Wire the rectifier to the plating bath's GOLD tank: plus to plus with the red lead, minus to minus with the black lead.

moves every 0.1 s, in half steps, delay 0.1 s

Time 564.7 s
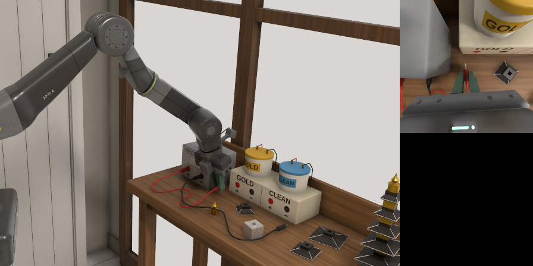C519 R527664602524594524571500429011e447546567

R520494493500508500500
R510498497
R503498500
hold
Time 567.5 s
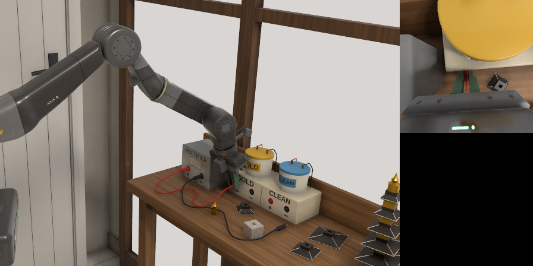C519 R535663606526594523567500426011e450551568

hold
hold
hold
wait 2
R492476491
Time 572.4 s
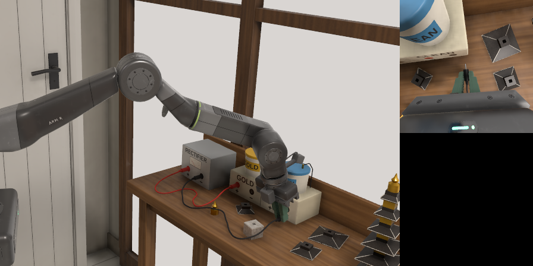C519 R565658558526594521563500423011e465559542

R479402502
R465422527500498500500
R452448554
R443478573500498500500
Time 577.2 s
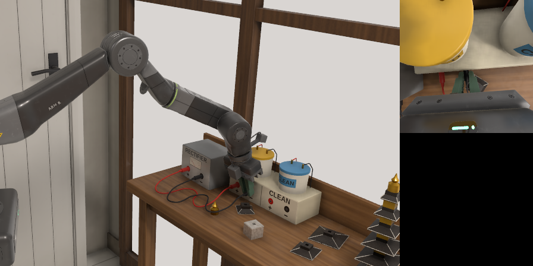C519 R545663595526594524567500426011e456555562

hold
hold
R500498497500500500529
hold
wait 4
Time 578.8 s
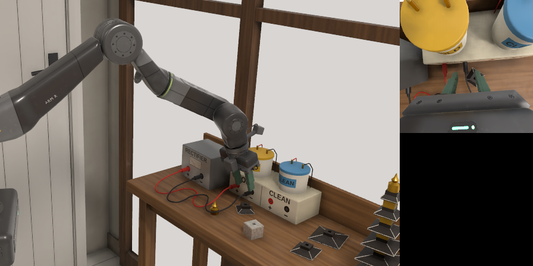C519 R540652589526594524567500426040e449541557

R461448466
R474466475499500502500
R485482486
R494492495
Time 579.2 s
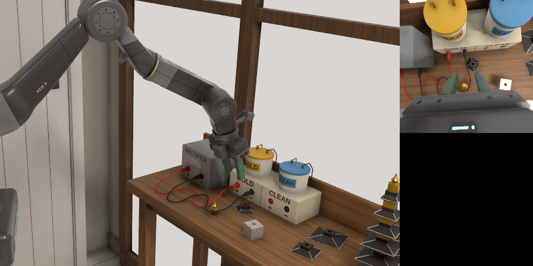C519 R533642583526594523567500426040e443532553

hold
R498498499
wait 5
R499498502
hold
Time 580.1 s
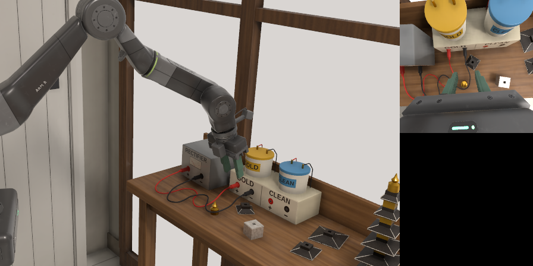C519 R532642582526594523567500426040e443532553

hold
hold
hold
hold
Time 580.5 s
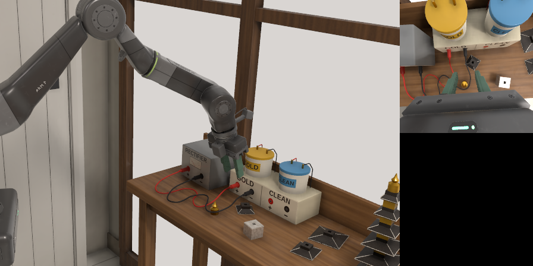C519 R532642583526594523567500426040e443532553

hold
hold
hold
hold
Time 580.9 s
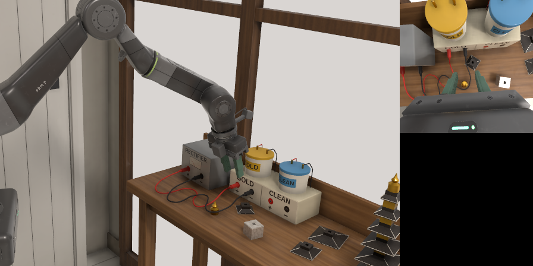C519 R532642583526594523567500426040e443532553

done
